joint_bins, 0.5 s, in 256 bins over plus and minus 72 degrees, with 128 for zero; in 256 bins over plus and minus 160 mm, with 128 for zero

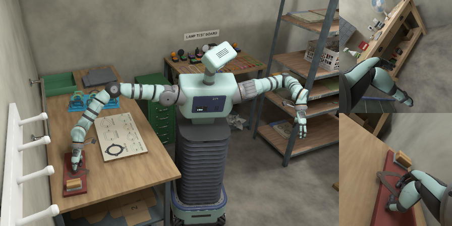R joints 17 107 -62 67 0 30 99, 362 -728 15, 0 0 -100, 97 -24 0, 13, tips 14 21 90, 14 57 91, 5 36 62. L joints -49 70 70 133 108 -76 38, 322 458 178, 0 0 -100, -100 0 0, 81, tips 13 10 103, 18 -89 104, 3 -89 105. Torso joints 168. Base. Camera 1547 -346 1126, -84 7 -54, 8 100 1

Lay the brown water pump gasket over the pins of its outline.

128 128 128 128 128 128 128 15 128 131 128 128 124 128 128 128 128 128 128 128 128 128 128 128 255 128 128 128 128 128 128 128 128 128 128 128 128 128
